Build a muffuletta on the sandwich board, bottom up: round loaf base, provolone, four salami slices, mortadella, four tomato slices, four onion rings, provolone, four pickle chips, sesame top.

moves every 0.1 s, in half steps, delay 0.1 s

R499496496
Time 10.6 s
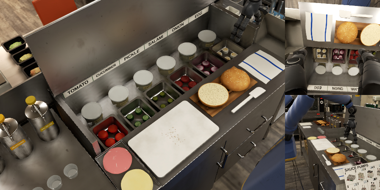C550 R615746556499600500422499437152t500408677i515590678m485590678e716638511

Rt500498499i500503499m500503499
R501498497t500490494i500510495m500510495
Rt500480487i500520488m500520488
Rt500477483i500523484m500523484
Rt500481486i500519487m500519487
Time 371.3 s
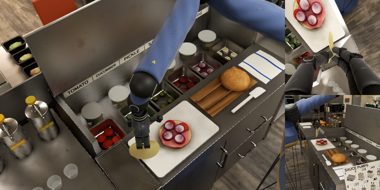C550 R481763408500600497506497400000t500491678i515508679m485507679e542644492

R544460560504512499500e541474549
R550478565502512499500e544488560
R553494566502512499500
R556500566502512499500
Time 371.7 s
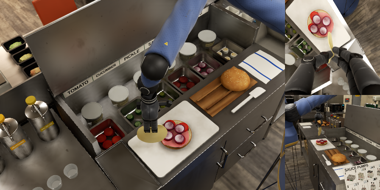C550 R491755422499600500496499400000t500491678i515508679m485507679e552635503

R557504565501510497500
R557504565501510497500e553508566
R556506566502510499500e556504563
R557506568502510499500e559508564
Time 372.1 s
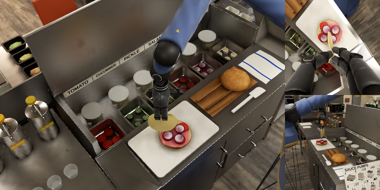C550 R502757437500600500488500401000t500491678i515508679m485507679e563636518

R557504568500512500500e562510562
R557504565500512500500e565508559
R556504563502510499500
R551504560501508497500
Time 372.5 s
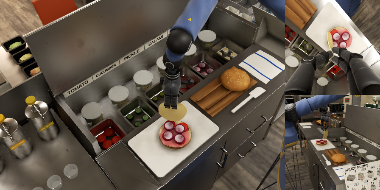C550 R514758453499600500480499402000t500491678i515508679m485507679e577637532

R540502548501508497500
R530502533502506499500
R515500514
R506498501
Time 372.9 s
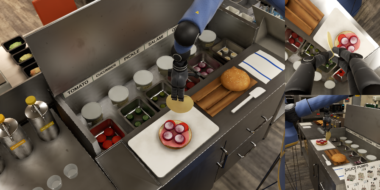C550 R522760463500600500475500403000t500491678i515507679m485507679e587640541

hold
hold
hold
hold
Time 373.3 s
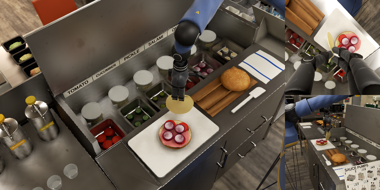C550 R522760463500600500475500403000t500491678i515507679m485507679e588640542

R501496497
R499496498
hold
hold
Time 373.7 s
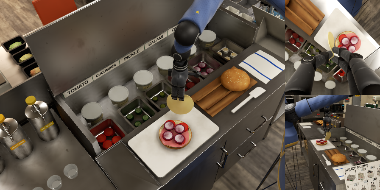C550 R522759464500600500475500403000t500491677i515507679m485507679e588640542

hold
hold
hold
hold
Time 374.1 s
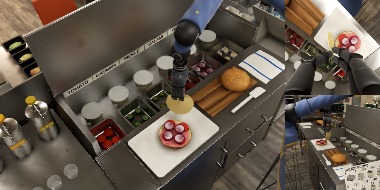C550 R522759464500600500475500403000t500491677i515507679m485507679e588640542

hold
R503512493
R503526491e491514501
R500530483504500499500
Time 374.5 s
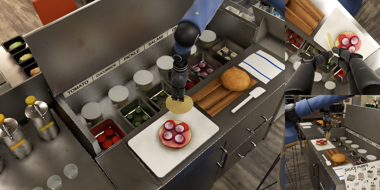C550 R522762463500600500475500403000t500491677i515507679m485507679e587640542

R493528473507500500500
R489528459510500498500e439480447
R487530450512500496500e426466425
R487530443517500496500e414486418
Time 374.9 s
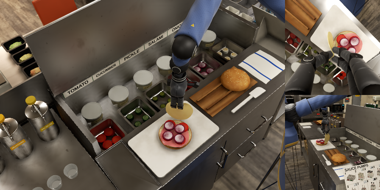C550 R520769457502600506475506403000t500491678i515507679m485507679e578640534

R486532441517500496500e411508418
R485534443517500496500e415512415
R486536444515500497500e421498404
R487536446515500497500e427486395
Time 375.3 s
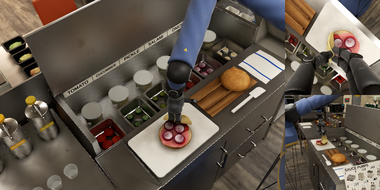C550 R517777445505598518475519405000t500491678i515507679m485507679e559638515

R488534448515500497500e431498397
R487534450517500496500
R487534453517500496500
R489532459515500497500e451516408
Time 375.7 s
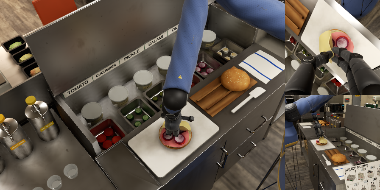C550 R515785434508595530476531408000t500491678i515507679m485507679e544638491

R493528466510500498500e463496409
R496518473509500499500e474494423
R496512481509500499500
R498506490506500498500
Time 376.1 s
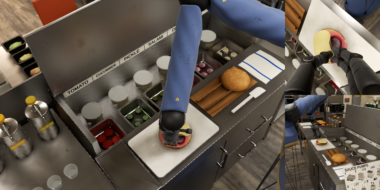C550 R513791428510592538477539411000t500491678i515507679m485507679e536638472

hold
hold
R503498498
hold
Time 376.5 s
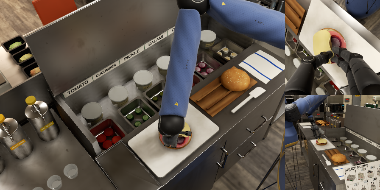C550 R513791428510591539477541412000t500491678i515507679m485507679e534639468

hold
R500498493t500510496i500491497m500493497
R499500491t500506497i500495497m500496498
R499502491t500495499i500506499m500506499
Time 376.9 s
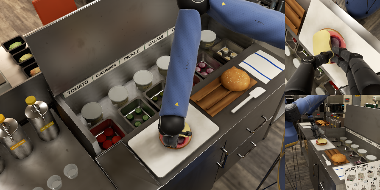C550 R513791427510591539477541412000t500490678i515507679m485507679e534640468

R499502491t500499499i500502499m500502499
R499498488t500490499i500510499m500511499
R498496487t500490500i500510500m500510500
R497490485t500493500i500508500
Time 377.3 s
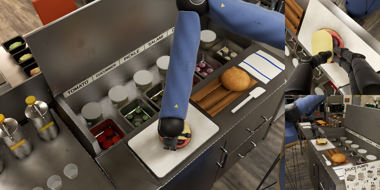C550 R512792425510591539477541412007t500484676i515514678m485514678e533640467

R498482487
R498470487m500501500
R498458487498500501500
R500448493486500505500e531462552
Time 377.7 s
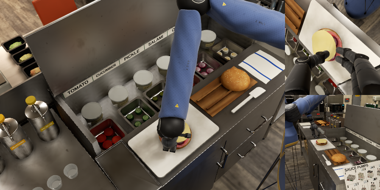C550 R512787423510592539477540411017t500479677i515519678m485519678e534638465

R499448503474502508500t500496500i500504500m500504500e549464600
R479472522476516507500t500487500i500512500m500512500e542494602
R457498540483528504500t500496500i500503500m500504500e525524582
R445514543488534504500t500492500i500508500m500508500e516534565
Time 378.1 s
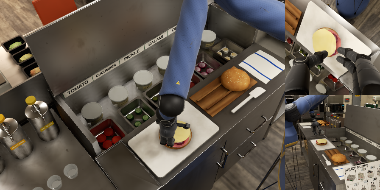C550 R508780425508597524469526409032t500472677i515526678m485526678e541632480

R444514541490536507500t500497500i500504500m500504500
R446510542492536506500t500488500i500512500m500512500
R449506542491536508500t500497500i500503500m500503500
R449506542491536508500t500491500i500509500m500509500e516530547
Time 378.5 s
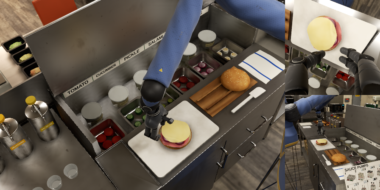C550 R495783435510598514444518419048t500464677i515534678m485534678e544639493

R447506544491534508500t500486500i500515500m500515500
R446504542494534509500t500478500i500523500m500523500
R448504541494534509500t500478500i500523500m500523500
R448506541495534511500e514528534
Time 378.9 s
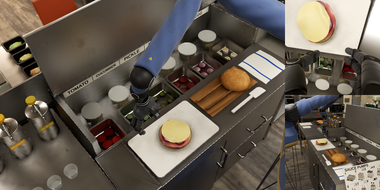C550 R484785444508600506424510436084t500446677i515552679m485552679e548645503

R447512544495536511500e513532533
R448520541495536511500e509540530
R448526541496534512500e504548527
R447536539496534512500e500552522
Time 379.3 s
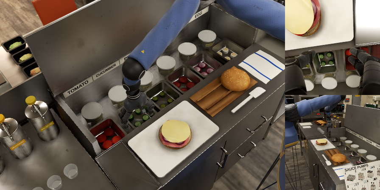C550 R471788454502600500409501458105t500436677i515563679m485563678e550652510

R450544540496534512500e502554520
R451548539499532513500e499556516
R456544535501530512500e498552511
R467534526500524510500e497540507
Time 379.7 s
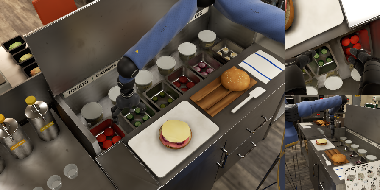C550 R459798463494600498402493482105t500436677i515563679m485563678e550662514

R477524516500516507500e498530504
R489510505e494522499
Re496512498
R502496496501500502500
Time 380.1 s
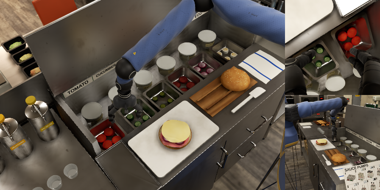C550 R455803466490599499401490492105t500436677i515563679m485563678e549668515

hold
hold
hold
hold
R501498497 B496494496
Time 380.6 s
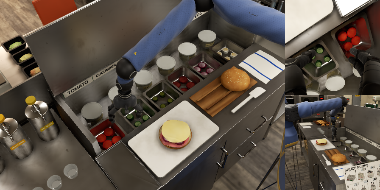C550 R455803466489599499401489492105t500436677i515563679m485563678e550668515

B489483490
B482471483
B476462477
B472457473
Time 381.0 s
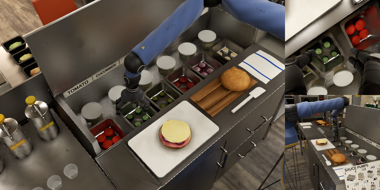C550 R467803479490599500401490496105t500436677i515563679m485563678e561668523

B470455472
B470455472
B474461475
B480469480
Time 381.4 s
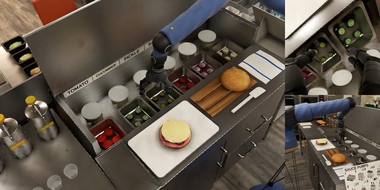C550 R497803507489599500401489505105t500436677i515563679m485563678e593668542

B487479486
hold
hold
hold
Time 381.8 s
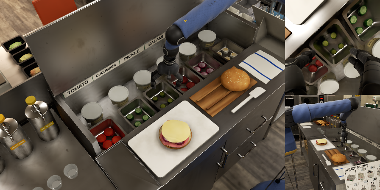C550 R508803517489599501401489508105t500436677i515563679m485563678e609669550

hold
hold
R503512498
R495532493500502500500
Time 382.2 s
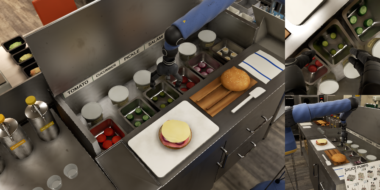C550 R508803517489599501401489508105t500436677i515563679m485563678e609668550

R490552490500502500500
R489560491501504502500e482546488
R490564492e481550486
R493560493499504503500e484548487
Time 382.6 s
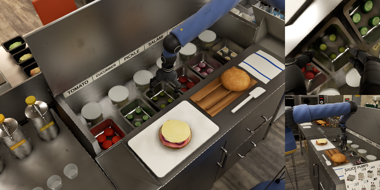C550 R506816515489599501401489510105t500436677i515563679m485563678e606676548

R501552494e492544491
R508542494
R508528497
R501518497501500502500
